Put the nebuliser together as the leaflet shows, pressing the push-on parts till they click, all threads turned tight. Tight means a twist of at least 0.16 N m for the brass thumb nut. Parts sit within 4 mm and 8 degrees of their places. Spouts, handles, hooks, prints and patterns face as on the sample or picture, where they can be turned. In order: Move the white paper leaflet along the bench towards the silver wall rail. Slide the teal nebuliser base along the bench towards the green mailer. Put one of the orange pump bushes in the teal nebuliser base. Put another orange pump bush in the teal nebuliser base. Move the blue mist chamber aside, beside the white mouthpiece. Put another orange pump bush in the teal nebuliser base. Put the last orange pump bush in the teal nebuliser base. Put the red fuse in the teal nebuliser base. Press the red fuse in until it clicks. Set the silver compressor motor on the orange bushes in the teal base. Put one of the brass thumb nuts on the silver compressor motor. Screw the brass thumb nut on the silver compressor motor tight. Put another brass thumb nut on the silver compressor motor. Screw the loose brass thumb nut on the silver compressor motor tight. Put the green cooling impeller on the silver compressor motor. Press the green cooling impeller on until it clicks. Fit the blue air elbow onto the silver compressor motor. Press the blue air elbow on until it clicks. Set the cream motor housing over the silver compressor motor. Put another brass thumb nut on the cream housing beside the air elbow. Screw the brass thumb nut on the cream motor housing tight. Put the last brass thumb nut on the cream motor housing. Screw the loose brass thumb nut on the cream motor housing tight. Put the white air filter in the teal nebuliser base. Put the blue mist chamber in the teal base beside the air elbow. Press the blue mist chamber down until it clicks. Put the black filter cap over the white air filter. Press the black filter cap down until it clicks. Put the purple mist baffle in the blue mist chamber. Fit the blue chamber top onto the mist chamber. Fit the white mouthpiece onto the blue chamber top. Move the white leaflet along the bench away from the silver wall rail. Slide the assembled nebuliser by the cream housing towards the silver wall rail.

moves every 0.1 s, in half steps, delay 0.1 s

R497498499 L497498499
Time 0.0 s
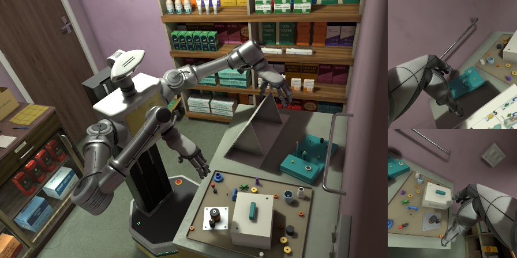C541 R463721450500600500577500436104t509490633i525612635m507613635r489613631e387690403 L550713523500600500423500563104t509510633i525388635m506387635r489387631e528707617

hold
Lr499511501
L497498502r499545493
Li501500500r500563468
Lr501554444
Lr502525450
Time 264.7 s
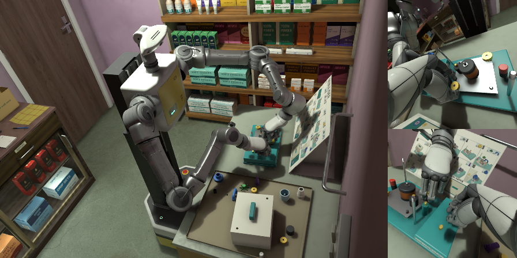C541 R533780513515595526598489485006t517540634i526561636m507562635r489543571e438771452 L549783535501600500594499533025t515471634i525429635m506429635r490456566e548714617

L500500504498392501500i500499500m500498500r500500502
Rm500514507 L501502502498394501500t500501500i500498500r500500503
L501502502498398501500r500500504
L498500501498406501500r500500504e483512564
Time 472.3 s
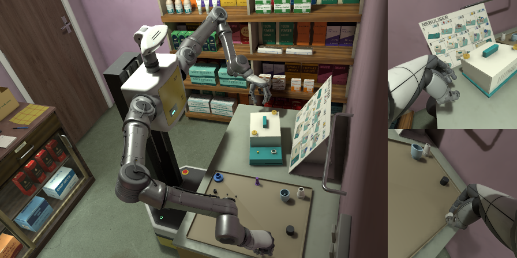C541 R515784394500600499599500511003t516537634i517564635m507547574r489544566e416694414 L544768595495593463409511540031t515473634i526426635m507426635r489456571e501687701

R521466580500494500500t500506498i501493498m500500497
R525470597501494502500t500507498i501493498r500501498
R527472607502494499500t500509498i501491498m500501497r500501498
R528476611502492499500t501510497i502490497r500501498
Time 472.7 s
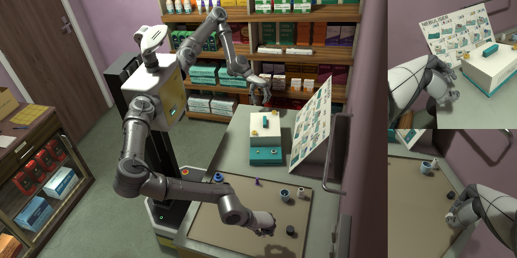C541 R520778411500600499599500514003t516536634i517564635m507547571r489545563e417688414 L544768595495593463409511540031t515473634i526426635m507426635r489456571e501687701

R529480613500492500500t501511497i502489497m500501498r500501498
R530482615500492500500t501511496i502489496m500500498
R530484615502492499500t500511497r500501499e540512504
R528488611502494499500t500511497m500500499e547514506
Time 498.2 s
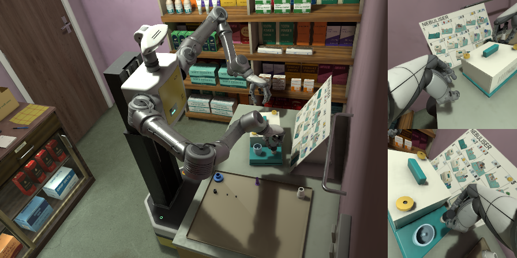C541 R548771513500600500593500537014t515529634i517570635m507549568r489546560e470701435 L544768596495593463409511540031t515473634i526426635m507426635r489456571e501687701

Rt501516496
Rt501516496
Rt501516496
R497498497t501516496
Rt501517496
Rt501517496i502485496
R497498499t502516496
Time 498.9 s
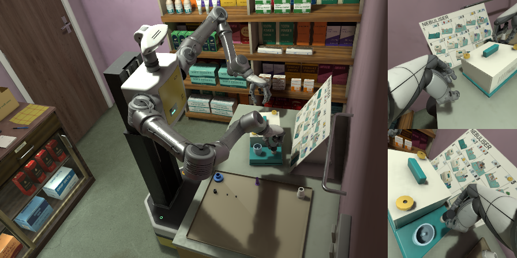C541 R548771513500600500593500537014t515529634i517570635m507549568r489546560e470701435 L544768596495593463409511540031t515473634i526426635m507426635r489456571e501687701

Rt502516495
Rt501515495
R497500499t501514496i502486496
R497504499498502501500t501514496i502485495
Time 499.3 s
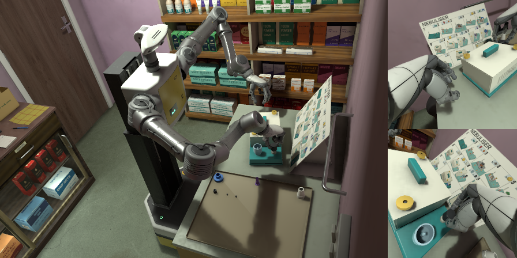C541 R548771513500600500593500537014t515530634i517571635m507549568r489546560e470701435 L544768596495593463409511540031t515473634i526426635m507426635r489456571e501687701

R498508501t501515496i502484495
R498508501497500499500t501515496
R497510499t501515496
R497510497t501516496
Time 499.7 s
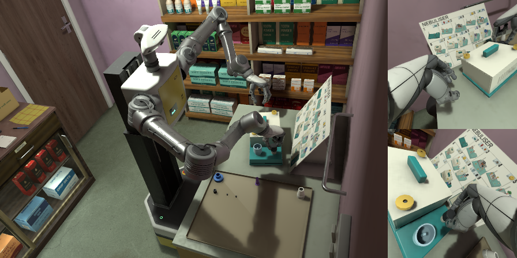C541 R548772513500600499593501536014t515530634i517570635m507549568r489546560e470702436 L544768596495593463409511540031t515473634i526426635m507426635r489456571e501687701

R497508499t501516496
R497508499t501516496
R497508499t501516496
R497510499t501516496e506500504
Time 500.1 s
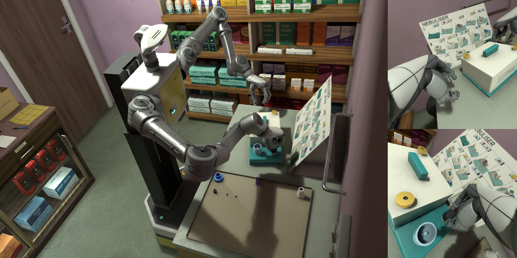C541 R548774513500600498593500536014t515530634i517570635m507549568r489546560e470704436 L544768596495593463409512540031t515473634i526426635m507426635r489456571e501687701

R497508499t501516496e506498504
R497508499t501516495e503506503
R497506499t502516495
Rt502516495
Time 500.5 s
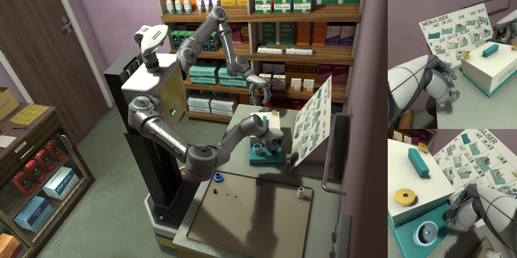C541 R548776513500600498593500536014t515530634i517570635m507549568r489546560e471704436 L544768596495593463409511540031t515473634i526426635m507426635r489456571e501687701

Rt501515496
Rt501515496
Rt501515496
Rt501508498i501492498
R497498499t500501500i500500501
Rt500499500i500501500
hold
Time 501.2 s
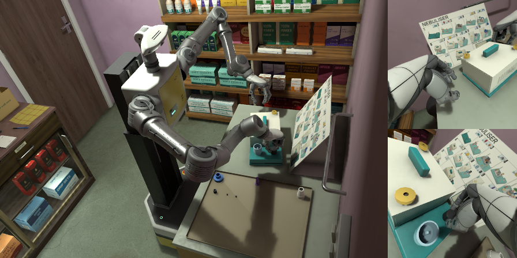C541 R548777513500600499593500536015t515529634i517571636m507549568r489546560e471705436 L544768596495593463409511540031t515473634i526426635m507426635r489456571e501687701

Rt500499500i500500499
Rt500499500i500501500
Rt499496500i500505500m500500501
Rt499495500i500506500m500499506r500498505
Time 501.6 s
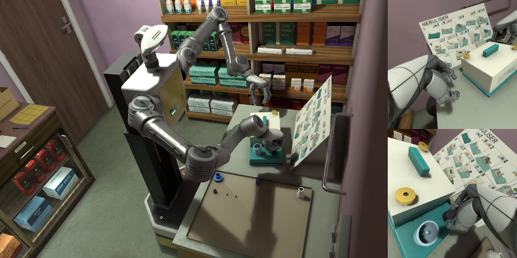C541 R548777513500600499593500536017t515528634i517573635m507549568r489546560e471705436 L544768596495593463409511540031t515473634i526426635m507426635r489456571e501687701

Rm500498508r500499506
Rt500498500m499498508r500499506
R497494499m499500506r500499506
R497488499r500499505
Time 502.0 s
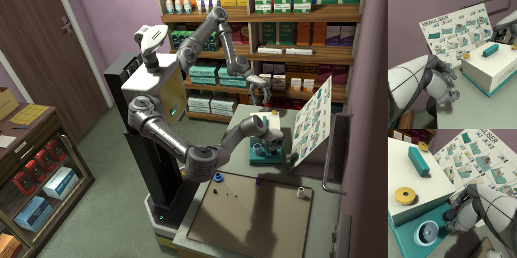C541 R548777513500600498593500536024t514523634i517579635m507546576r489545566e471705436 L544768596495593463409512540031t515473634i526426635m507426635r489456571e501687701

R497482499
R497480499m500500502
R497482499t500503500i499497500
R499486498t500504500i499496500
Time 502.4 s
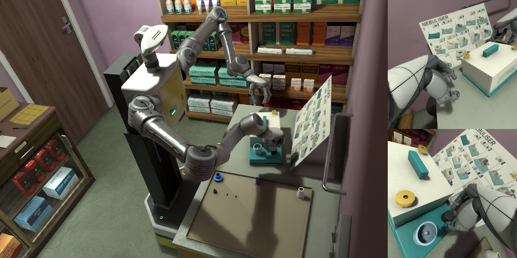C541 R548774513500600498593500536024t514523634i517579635m506547579r489544571e471703436 L544768596495593463409512540031t515473634i526426635m507426635r489456571e501687701

Ri500496500
R500494500t500503500i500495500
Rt500503501i500495500
R497494499502500499500i500495500
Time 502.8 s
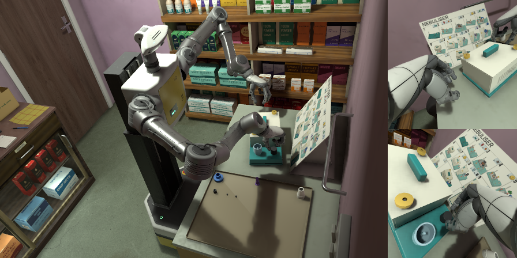C541 R548773513500600499593500536018t515527634i516575635m507547580r489544571e471702436 L544768596495593463409511540031t515473634i526426635m507426635r489456571e501687701

R499496498t501503500i500495500
Rt501505500i500495500
Rt501505500i500495500
Ri500495500
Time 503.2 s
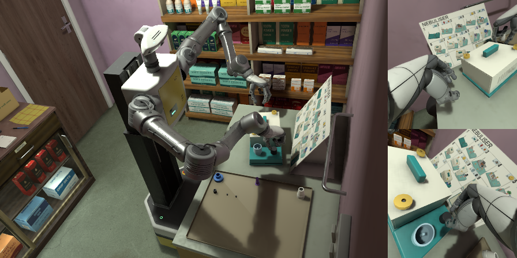C541 R549772513500600499593500536011t515531634i517569636m507547580r489544571e470702436 L544768596495593463409512540031t515473634i526426635m507426635r489456571e501687701

Rt501505500i501495500
R499498498t501505500i501494500
R499502498t501505500i501494500
R497510499t501505500i500494500
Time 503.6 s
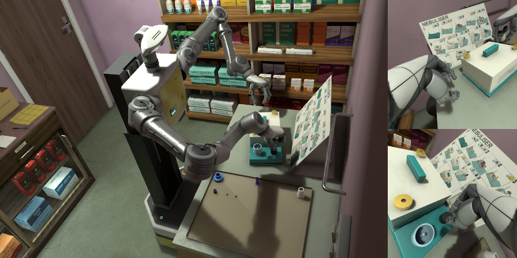C541 R549772513500600499593500536002t516537634i517563636m507547580r489544571e470702436 L544768596495593463409512540031t515473634i526426635m507426635r489456571e501687701

R497516499t501505500i501494500
R497518499t501505500
R497526497501500502500t501504500i500499499
R497530497t500499500i500496499
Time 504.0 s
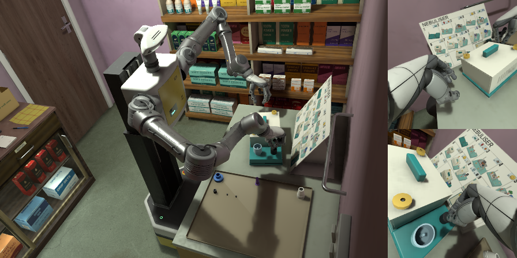C541 R549773513501600499593500537000t517544634i518558636m506547580r489544571e471703436 L544768596495593463409512540031t515473634i526426635m507426635r489456571e501687701

R497536497t500503499i501490497m500500499r500500499
R497540497t500506497i502486495m500500496r500500497
R497540497t500508497i502485495
Rt501509497i503484494m500500496r500500497
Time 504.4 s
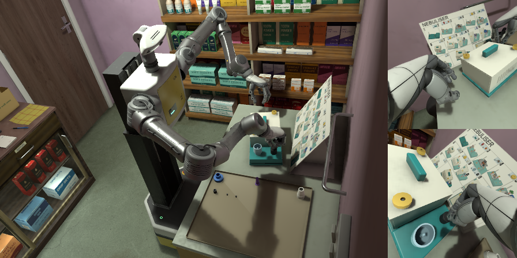C541 R549774513500600500593500537000t518545633i517559636m507547579r489544570e471703436 L544768596495593463409512540031t515473634i526426635m507426635r489456571e501687701

R495540498t501510497i503483494m500500497r500500497
Rt501511496i503482493m500500497r500500497
Rt501512496m500500497r500501497
Rt501512496m500500497r500501497
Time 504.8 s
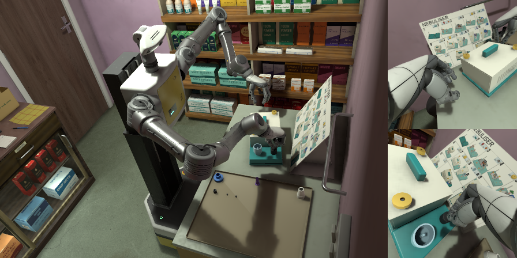C541 R549774513500600500593500537000t518544633i517558636m507547574r489544566e471703436 L544768596495593463409512540031t515473634i526426635m507426635r489456571e501688701

Rt501512496m500500497r500501497
Rt501512496m500500497r500501497
Rt501512496m500500497
Rt501512496m500501498r500501498
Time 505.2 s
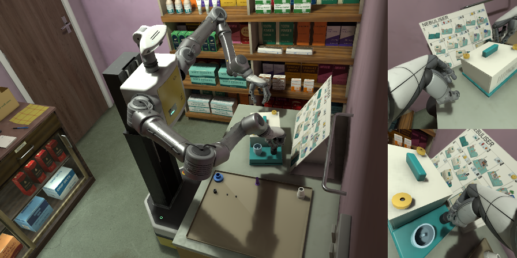C541 R549774513500600500593500537000t518544633i517558636m507547571r489545562e471703436 L544768596495593463409512540031t515473634i526426635m507426635r489456571e501688701

R495534498t501512496m500501498
R495522498t501512496m500501499
R495506498t501510497i503485494m500501500r500500501
R495486498t499501499i501494497m500500502r500498505
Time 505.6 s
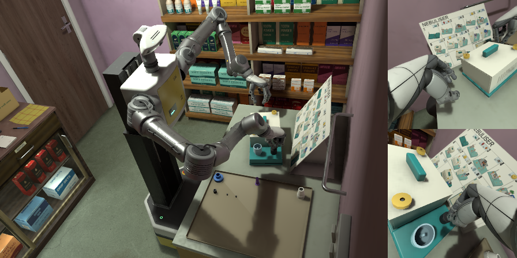C541 R549774513500600500593500537000t518545633i517558636m507548568r489546560e471703436 L544768596495593463409512540031t515473634i526426635m507426635r489456571e501688701

R493478498t498491501i499506499m500499508r500497507
R491478499t498488502i499509500m500499506r500499506
Rr500499506e500492500
Rm500500502r500500505
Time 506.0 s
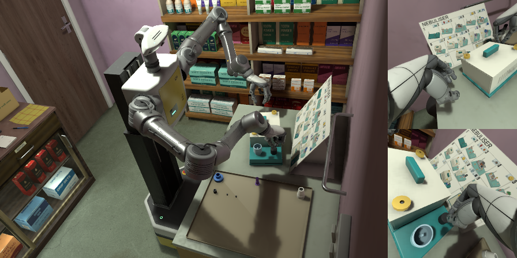C541 R549771513500600500593501537000t517539634i517561635m507547574r489544566e470701436 L544768596495593463409512540031t515473634i526426635m507426635r489456571e501687701

Rm500500502
R499494496t500499500i500502500m500500502
R495482493t499496500i499504500m500500502
R486476484501498497500m500500502
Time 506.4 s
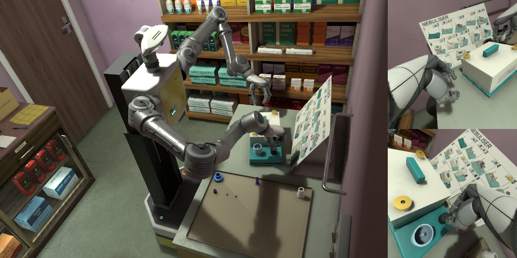C541 R549771513500600500593501536007t516534635i517567636m507548577r489544571e470700435 L545768596495593463409511540031t515473634i526426635m507426635r489456571e501687701

R474478469m500500502
R460486449501496497500m500500502
R450494433e435476456
R441502422502494499500m500499501e421478453
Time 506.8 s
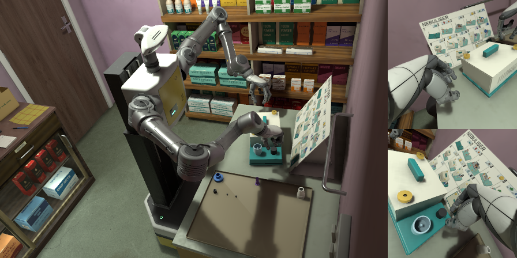C541 R544767507501600500593499538012t515531635i516570636m507548579r489544571e464697430 L544768596495593463409512540031t515473634i526426635m507426635r489456571e501687701

R437506417502492499500
R436516415501492497500
R440522418501494497500
R446528428500494500500
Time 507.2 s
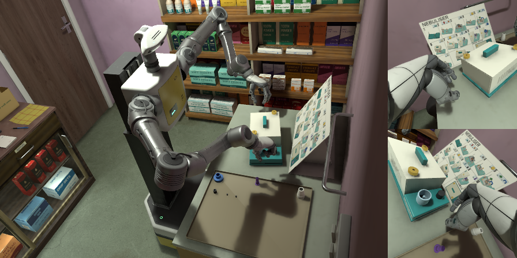C541 R532768491503600501591497542012t515531635i516570636m507547580r489544571e445694421 L544768596495593463409512540031t515473634i526426635m507426635r489456571e501687701

R456532444500496500500
R471532462 L498500501
R483534478500498500500
R493524492
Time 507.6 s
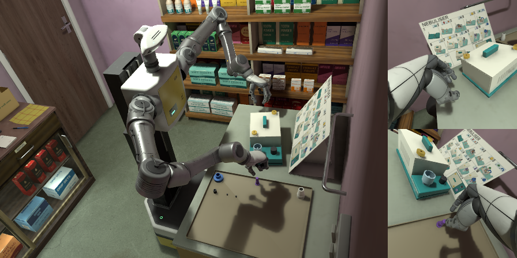C541 R524774479504600502589496545012t515531635i516570636m507547580r489544571e433695416 L544768596495593463409512540031t515473634i526426635m507426635r489456571e501687701

R497512499
R498502501
hold
hold
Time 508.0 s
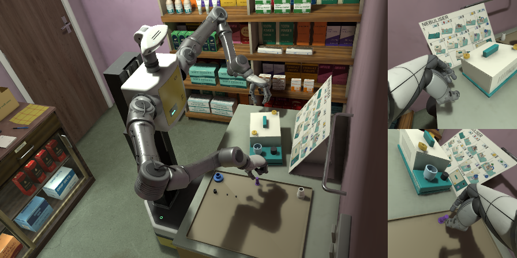C541 R523778477504600501589496546012t515531635i516570636m507547580r489544571e432697416 L544768596495593463409511540031t515473634i526426635m507426635r489456571e501687701

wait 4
R501512502
R501524502t500503500i500496500
R501526502502502499500t501506500i501493500
R498520501t501506500i501493500
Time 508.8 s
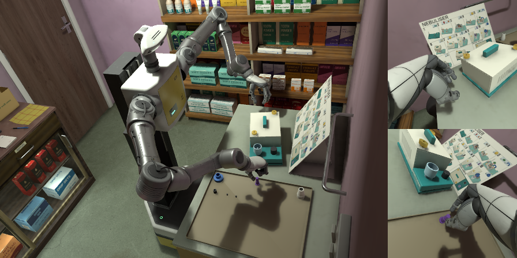C541 R523781478503600501589496545010t515532635i516568636m507547580r489544571e433699416 L544768596495593463409511540031t515473634i526426635m507426635r489456571e501687701

R496512501500500500500t501506500i501495500
Rt500503499i500496499
Rt500508498i501491497m500500498r500500498
Rt501512496i502486495m500500496r500500497
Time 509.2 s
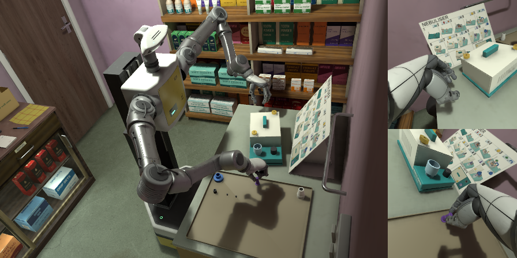C541 R523783478503600502589496545002t516537635i517563636m507547580r489544571e433701416 L544768596495593463409512540031t515473634i526426635m507426635r489456571e501687701

Rt501513495r500500497
Rt501514495i502487495m500500497r500500497
R498496501t501513495m500500497r500500497
R498480501t501513496i502486495m500500497r500500497e504478500
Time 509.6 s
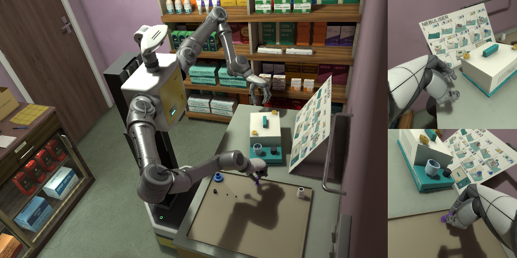C541 R523783478503600502589496545000t517538634i517561635m507547576r489544567e433701416 L544768596495593463409511540031t515473634i526426635m507426635r489456571e501687701

R500462506500498500500t501513496m500500497r500501497
R501440521500496500500t501514496i502487495m500500497r500501497
R505430541500492500500t501514496m500500497r500501497
R510424562500488500500t501514496m500500497r500501497
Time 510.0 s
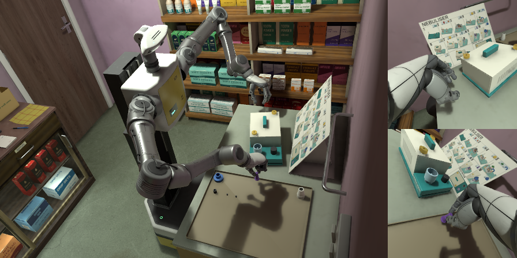C541 R523777480503600502589496546000t516538634i517561635m507547573r489545564e434696417 L544768596495593463409512540031t515473634i526426635m507426635r489456571e501687701

R512428579500486500500t501514495m500500497
R513436593500484500500t501514495m500501497r500501498
R515446597500482500500t501514495r500501499
R515462597500482500500t501514496e575476536
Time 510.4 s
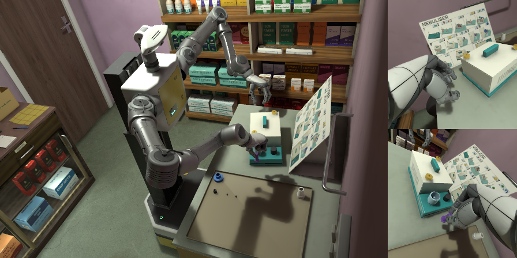C541 R527761497503600502583496555000t516538634i517561635m507548569r489546561e442688420 L544768596495593463409511540031t515473634i526426635m507426635r489456571e501687701

R514478589500484500500t501514496
R511498569500488500500t501514496
R507514548502490499500t501514495
R502526527t501514495
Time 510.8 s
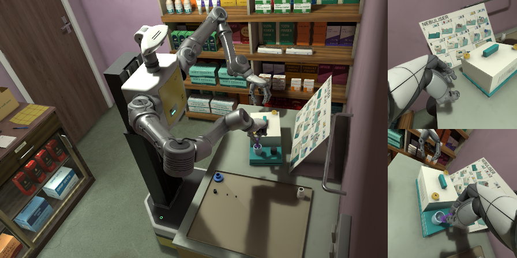C541 R530758514503600502577497564001t516538634i517561635m507548568r489546560e456685427 L544768596495593463409511540031t515473634i526426635m507426635r489456571e501687701

R498530511t501514495
R497520503t501513496
Rt501513496
Rt501513496
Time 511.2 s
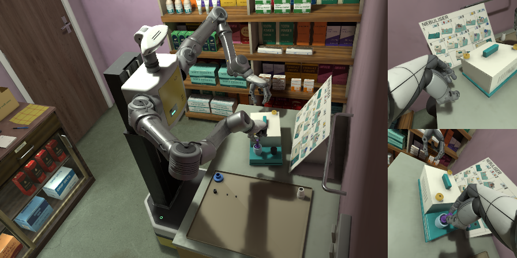C541 R530763516503600503576496565001t516538634i517561635m507548568r489546560e460691428 L544768596495593463409511540031t515473634i526426635m507426635r489456571e501687701

R497498499t501514496
Rt500514495
Rt500514495
R497498497t500514495
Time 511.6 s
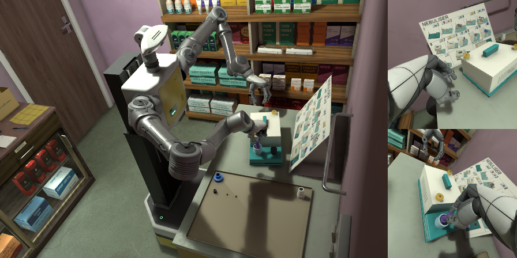C541 R530763517503600503576496565001t516538634i517561635m507548568r489546560e460691428 L544768596495593463409512540031t515473634i526426635m507426635r489456571e501687701

Rt500513496
Rt500513496
Rt500514496
Rt500514495
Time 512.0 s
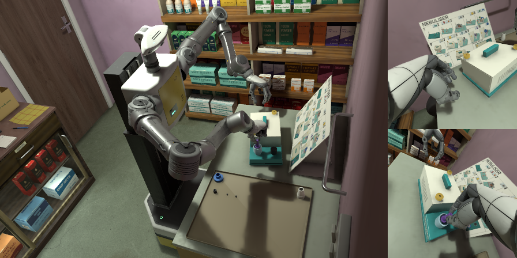C541 R530763516503600503576496565001t516538634i517561635m507548568r489546560e460691428 L544768596495593463409511540031t515473634i526426635m507426635r489456571e501687701

Rt500514495
R497502497t500514495
R497506497t500514496
R497508497499498498500t500514496
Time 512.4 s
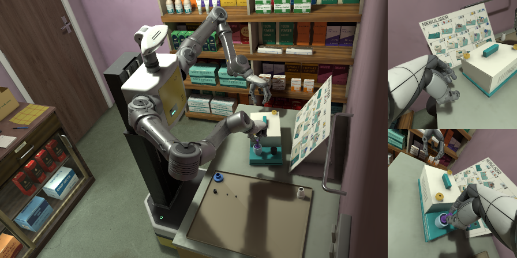C541 R530763516503600503576496565001t516538634i517561635m507548568r489546560e460691428 L544768596495593463409512540031t515473634i526426635m507426635r489456571e501687701

R497508499t500514496
R497508499t500514495
R497510499t500514495
R497510499t500514495
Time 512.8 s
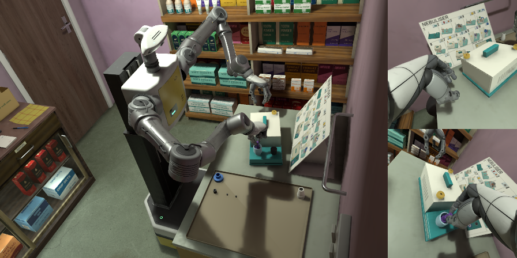C541 R530765516504600502575496566001t516538634i517561635m507548568r489546560e459693428 L544768596495593463409511540031t515473634i526426635m507426635r489456571e501687701

R497510499t500514495
R497508499t500514496
R497508499t500514496
R497508499t500514496
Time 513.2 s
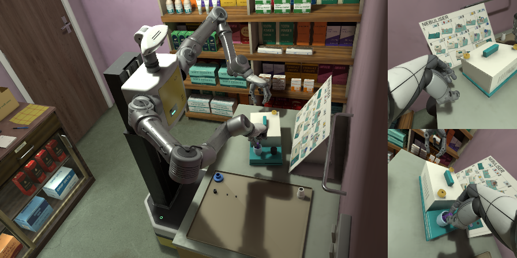C541 R530767516504600502575496566001t516538634i517561635m507548568r489546560e460695428 L544768596495593463409511540031t515473634i526426635m507426635r489456571e501687701

R496510500t500514495
Rt500514495
R497502499t500513495
Rt500513495
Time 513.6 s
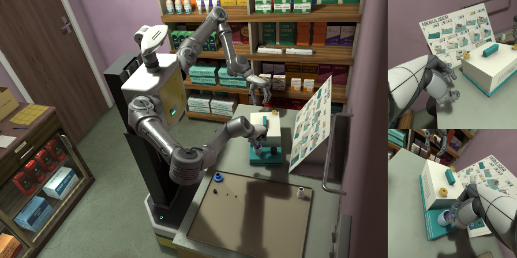C541 R530769516504600502575496566001t516538634i517561635m507548568r489546560e460696428 L544768596495593463409511540031t515473634i526426635m507426635r489456571e501687701

Rt500514496
Rt500514496
Rt500507498i501493498
R497500499500502500500t500500499i500499500
Rt500499500i500501500
hold
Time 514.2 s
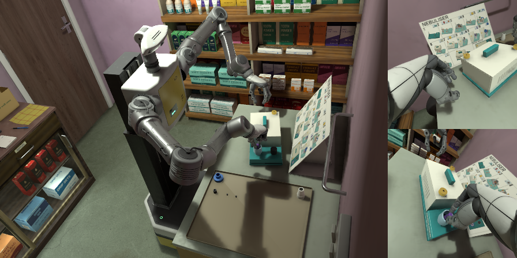C541 R530769516504600502576496565003t516537634i517562636m507548568r489546560e460696428 L544768596495593463409512540031t515473634i526426635m507426635r489456571e501687701

R497498499t500499500i500501500
Ri500501500
Rt499494500i499505500m500500501
Rt499494500i499507499m500499505r500498505
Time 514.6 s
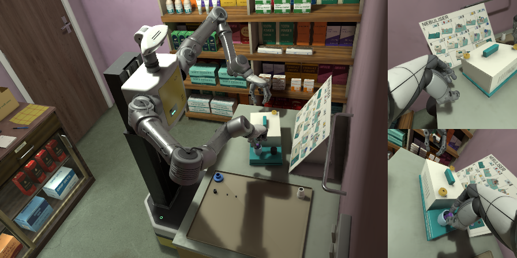C541 R530769516504600502576496565004t516536634i517563636m507548568r489546560e460696428 L544768596495593463409511540031t515473634i526426635m507426635r489456571e501687701

Rt499494500m500499504r500499506
Rt500499500i500503500m500499508r500499506
R496490500500498500500t500498500i500503500r500499506
R493476498t499496500i500506500m500500505
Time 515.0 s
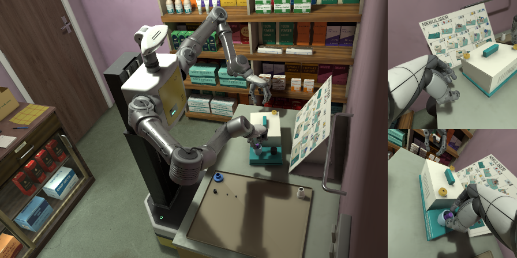C541 R530769516504600502576496565013t515530634i516570635m507547573r489545566e460697428 L544768596495593463409512540031t515473634i526426635m507426635r489456571e501687701

R485468493500494500500t499495500r500499503
R472468487500486500500m499500502
R456474478500478500500m499500502r500500501
R440482471500472500500e459434487
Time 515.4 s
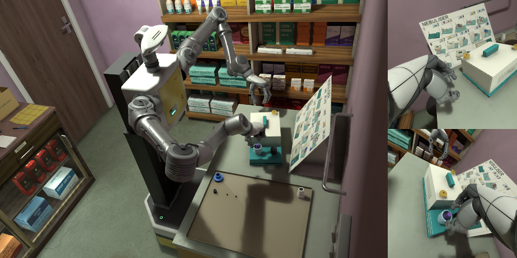C541 R526763514503600502571496570020t514525634i517575635m507547579r489544570e457691427 L544768596495593463409511540031t515473634i526426635m507426635r489456571e501687701

R430492466499466503500m500500501e455430487
R422502463499462503500e454430491
R420510462499460503500e458436496
R419514460497460503500
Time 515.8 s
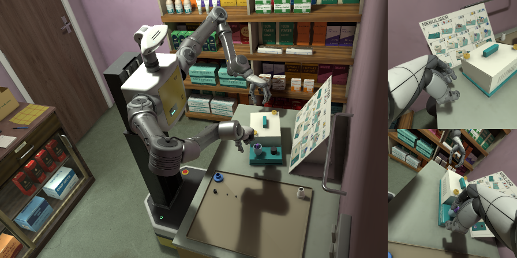C541 R512763507503600503552496585020t514525634i517576635m507547580r489544571e447678424 L544768596495593463409512540031t515473634i526426635m507426635r489456571e501687701

R420518462497460503500
R418524464497460503500
R418530462497460503500
R418536462497460503500
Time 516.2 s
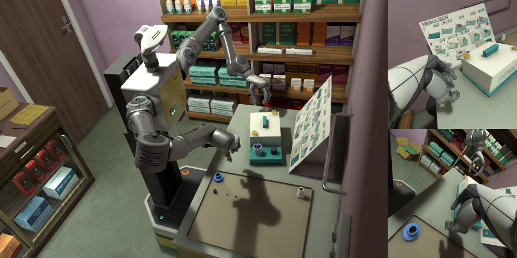C541 R496767499502600502527498596020t514525634i517576635m507547580r489544571e438671422 L544768596495593463409512540031t515473634i526426635m507426635r489456571e501687701

R423542465497462503500
R433546469499466503500
R451546478499476503500
R472544487499486503500
